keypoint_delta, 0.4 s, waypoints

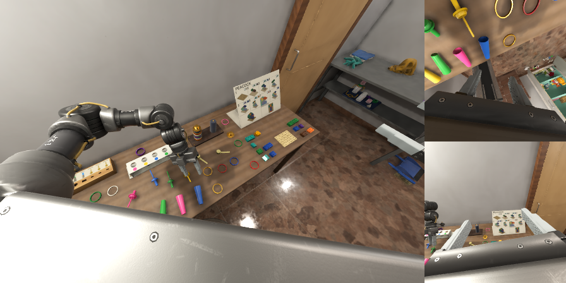R 441 232 227, -41 7 91, 88 -24 41, 110. L -90 616 257, 31 85 -42, 94 -35 -2, 60. Base. Head 8 55. Camera 816, 0 82 57, 100 0 0

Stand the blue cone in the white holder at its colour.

R500500500 L534640477450548544446491496 B500500500 E499500
